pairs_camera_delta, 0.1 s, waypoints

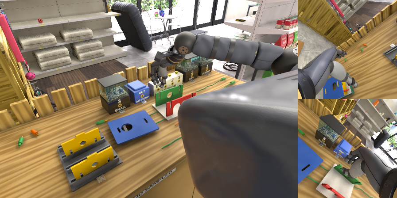R 42 -67 750, 0 81 59, -65 -45 62, 21, tips 15 29 124, 21 65 125, 3 65 125, -13 65 122, -27 67 109. L -444 63 381, 3 83 56, 57 44 -69, 96, tips 15 12 123, 21 -106 124, 4 -106 125, -13 -107 122, -28 -104 102. Camera 501, -3 -83 -56

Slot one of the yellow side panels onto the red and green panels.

R: position x=-41 y=+23 z=-27 rotation rx=+0.3 ry=+0.3 rz=+0.5 grip=-1 thumb thumb_x=+0 thumb_y=+0 thumb_z=+0 index index_x=+0 index_y=+0 index_z=+0 middle middle_x=+0 middle_y=+0 middle_z=+0 ring ring_x=+0 ring_y=+1 ring_z=+0 little little_x=+0 little_y=+0 little_z=+0 | L: position x=+0 y=+0 z=+1
